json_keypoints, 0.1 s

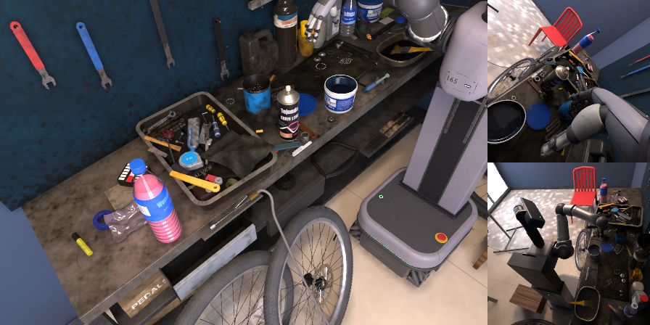R 267 -380 1074, -12 0 -99, 99 -8 -12, 81, tips 13 -10 103, 18 89 104, 3 90 105, -11 90 102. Camera 1097 304 1683, -37 -55 -74, -76 64 -10
{"arm": {"points": [281.2, -379.7, 1193.3, 217.5, -375.7, 1079.9, 317.1, -383.6, 1068.3], "thumb": [12.5, -10.3, 103.3], "index": [17.8, 89.0, 104.3], "middle": [3.3, 89.6, 105.3], "ring": [-10.6, 89.9, 102.2]}}

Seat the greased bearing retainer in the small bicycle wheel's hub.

{"arm": {"points": [302.7, -390.3, 1189.2, 222.5, -379.2, 1087.4, 317.4, -398.3, 1060.2]}}
